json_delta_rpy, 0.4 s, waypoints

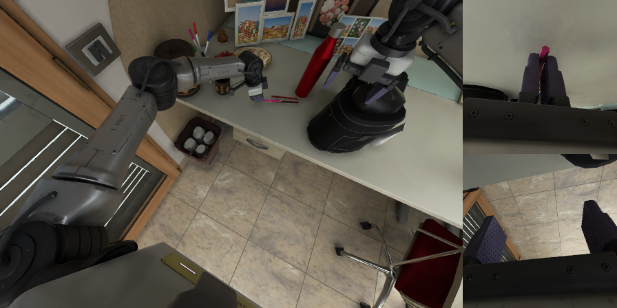R 614 -94 1016, 0 0 -100, 0 -100 0, 94. L 707 152 764, 18 -30 -94, 89 45 3, 7. Camera 210 27 1310, 33 18 -93, 47 -88 0

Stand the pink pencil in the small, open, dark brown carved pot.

{"right": {"position": {"x": 0.0, "y": -0.3, "z": 0.0}}, "left": {"position": {"x": 3.3, "y": 57.6, "z": 76.4}, "rotation": {"roll": 23.3, "pitch": 4.5, "yaw": -13.3}, "grip": 0.00}}
